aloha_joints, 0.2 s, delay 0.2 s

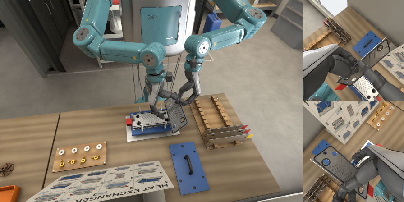R joints 67 20 -68 85 56 -85 150, 545 -36 231, 22 71 -67, 15 -70 -69, 87, tips 15 -4 125, 24 98 126, 7 98 125. L joints 77 21 -86 93 58 -76 158, 519 2 233, 22 -70 -68, -31 -71 63, 0, tips 15 -44 123, 23 -58 125, 6 -57 124. Torso joints 459. Base. Camera 885 -176 733, -61 11 -79, 16 99 2
[1.349, 0.360, -1.500, 1.623, 1.005, -1.326, 2.765, 0.00, 0.015, -0.044, 0.123, 0.023, -0.058, 0.125, 0.006, -0.057, 0.124, 1.171, 0.352, -1.184, 1.484, 0.982, -1.476, 2.614, 0.90, 0.015, -0.004, 0.125, 0.024, 0.098, 0.126, 0.007, 0.098, 0.125, 0.459, 0.000, 0.000, 0.000]

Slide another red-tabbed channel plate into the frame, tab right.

[1.349, 0.361, -1.500, 1.625, 1.005, -1.325, 2.766, 0.00, 0.016, -0.058, 0.117, 0.022, -0.050, 0.122, 0.005, -0.050, 0.121, 1.160, 0.310, -1.198, 1.437, 0.952, -1.455, 2.622, 0.90, 0.015, -0.004, 0.125, 0.024, 0.098, 0.126, 0.007, 0.098, 0.125, 0.459, 0.000, 0.000, 0.000]
